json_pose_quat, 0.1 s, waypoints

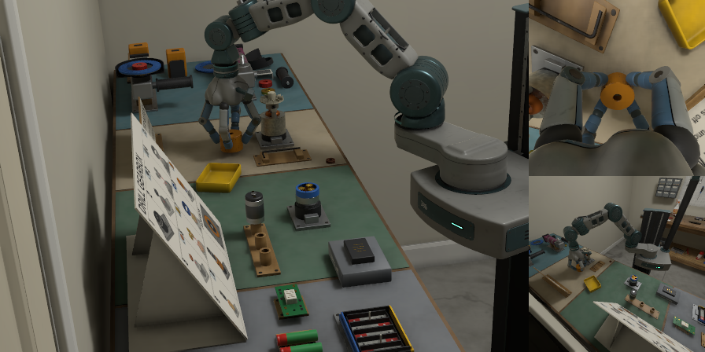R 386 -503 40, 0 0 -100, 78 -62 0, 49, tips 0 -33 156, 34 0 157, 0 35 157, -34 0 157. Base. Camera 1201 1320 838, -40 -82 -41, -88 46 -6
{"arm": {"position": [0.386, -0.503, 0.040], "rotation": [0.000, 0.901, 0.435, 0.000], "gripper": 0.049, "thumb": [0.000, -0.033, 0.156], "index": [0.034, 0.000, 0.157], "middle": [0.000, 0.035, 0.157], "ring": [-0.034, 0.000, 0.157]}, "base": [0.000, 0.000, 0.000]}

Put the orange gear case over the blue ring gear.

{"arm": {"position": [0.389, -0.470, 0.078], "rotation": [0.001, 0.861, 0.508, 0.000], "gripper": 0.035, "thumb": [0.000, -0.023, 0.153], "index": [0.018, 0.000, 0.151], "middle": [0.000, 0.019, 0.151], "ring": [-0.017, 0.000, 0.151]}}
